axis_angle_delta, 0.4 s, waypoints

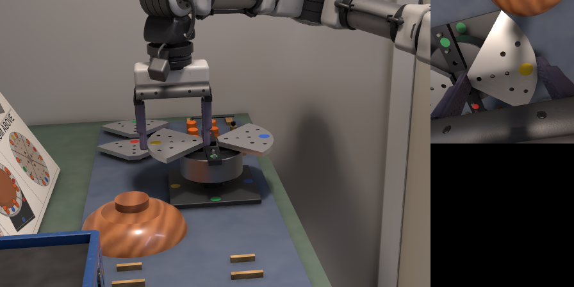R 715 4 99, 0 1 -100, 99 15 0, 87. Camera 589 959 446, 6 -94 -35, -100 -6 -3

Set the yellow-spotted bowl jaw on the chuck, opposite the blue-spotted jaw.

position: 0.0 0.0 0.0; rotation: 0.11 0.60 -0.79 0.1; gripper: 10.2
